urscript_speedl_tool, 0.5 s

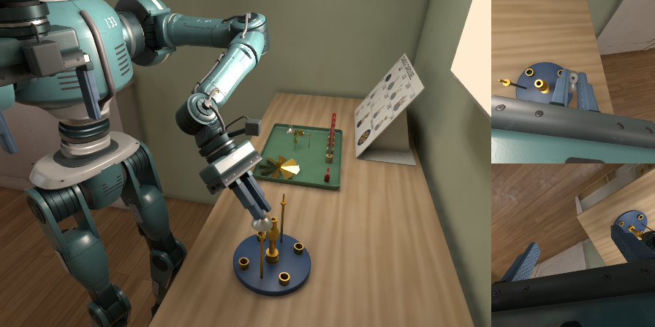R -265 194 415, 0 100 0, 56 0 83, 110. L 22 395 472, 54 74 -39, -59 0 -81, 13. Base. Camera 598, -1 53 85, 100 1 0

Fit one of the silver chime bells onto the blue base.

speedl(in_tool([0.000, 0.000, 0.000, 0.00, 0.00, 0.00]), a=5) # right
rq_move(0) # right
speedl(in_tool([-0.023, -0.003, 0.027, 0.00, 0.00, 0.00]), a=5) # left
rq_move(255) # left
set_base([0.000, 0.000, 0.000])
